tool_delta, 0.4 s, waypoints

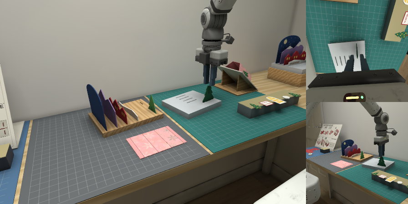R 201 256 751, 0 100 0, 57 1 -82, 18. Camera 357, -2 40 92, 100 5 0

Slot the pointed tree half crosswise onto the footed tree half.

R445477482500500467500
